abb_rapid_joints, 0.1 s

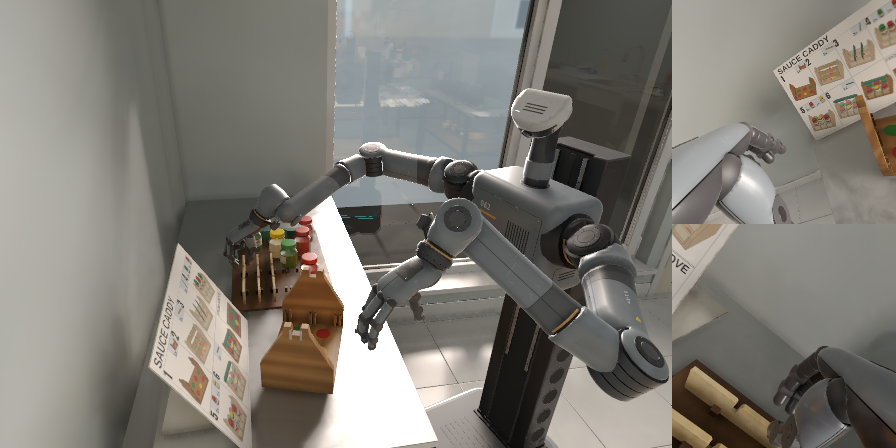R joints 64 78 -76 85 66 -44 49, 690 -448 89, 0 0 -100, 97 -25 0, 16, tips 17 30 123, 25 63 124, 6 64 124, -13 40 67. L joints 53 61 -26 123 59 -99 55, 568 188 288, 0 0 -100, -100 0 0, 96, tips 17 13 122, 29 -106 123, 6 -107 125, -18 -107 121. Torso joints 591. Camera 947 724 811, -39 -80 -45, -90 43 2
T_ROB_R: MoveAbsJ [63.6,78.3,-76.4,84.6,66.2,-44.4,49.1], vmax, fine, tool0;
T_ROB_R: g_MoveTo 16.4;
T_ROB_R: Set_thumb [17.0,30.5,123.2];
T_ROB_R: Set_index [25.0,63.1,124.3];
T_ROB_R: Set_middle [5.6,63.7,124.3];
T_ROB_R: Set_ring [-13.1,40.2,66.5];
T_ROB_L: MoveAbsJ [52.8,60.6,-26.0,122.6,58.6,-99.4,55.4], vmax, fine, tool0;
T_ROB_L: g_MoveTo 96.0;
T_ROB_L: Set_thumb [16.9,12.6,122.0];
T_ROB_L: Set_index [29.1,-106.0,123.5];
T_ROB_L: Set_middle [5.6,-106.9,124.6];
T_ROB_L: Set_ring [-18.0,-107.0,121.0];
Set_torso [590.8];

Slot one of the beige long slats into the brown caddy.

T_ROB_R: MoveAbsJ [63.0,78.2,-76.5,84.5,65.6,-43.8,49.5], vmax, fine, tool0;
T_ROB_R: g_MoveTo 16.7;
T_ROB_R: Set_thumb [17.1,30.3,123.2];
T_ROB_R: Set_index [24.8,62.7,124.2];
T_ROB_R: Set_middle [5.6,64.0,123.9];
T_ROB_R: Set_ring [-13.1,40.2,67.1];
